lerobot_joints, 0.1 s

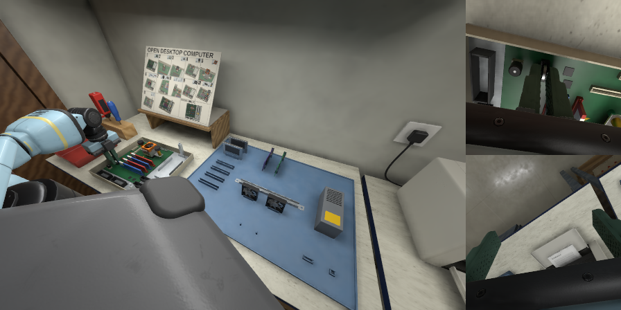R joints 28 117 39 113 -49 108 -140, 331 -374 400, 0 0 -100, 0 100 0, 110. L joints 132 122 -107 75 85 -82 -111, 117 786 33, 0 0 -100, 91 40 0, 8. Torso joints 376. Base. Head 49 41. Camera 181 63 505, 49 56 -66, 75 -66 0
{"right_j1.pos": 27.8, "right_j2.pos": 116.9, "right_j3.pos": 38.6, "right_j4.pos": 113.2, "right_j5.pos": -48.8, "right_j6.pos": 108.2, "right_j7.pos": -140.0, "right_grip.pos": 100, "left_j1.pos": 132.0, "left_j2.pos": 121.9, "left_j3.pos": -107.1, "left_j4.pos": 75.3, "left_j5.pos": 85.4, "left_j6.pos": -82.3, "left_j7.pos": -111.5, "left_grip.pos": 7, "t1.pos": 375.6, "forward.pos": 0.0, "left.pos": 0.0, "turn_left.pos": 0.0, "pan.pos": 48.8, "tilt.pos": 41.3}

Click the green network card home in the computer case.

{"right_j1.pos": 27.8, "right_j2.pos": 116.8, "right_j3.pos": 38.6, "right_j4.pos": 113.2, "right_j5.pos": -48.8, "right_j6.pos": 108.3, "right_j7.pos": -140.0, "right_grip.pos": 100, "left_j1.pos": 130.3, "left_j2.pos": 122.2, "left_j3.pos": -103.5, "left_j4.pos": 76.3, "left_j5.pos": 85.6, "left_j6.pos": -84.6, "left_j7.pos": -111.2, "left_grip.pos": 16, "t1.pos": 375.6, "forward.pos": 0.0, "left.pos": -0.2, "turn_left.pos": 0.0, "pan.pos": 48.7, "tilt.pos": 41.3}
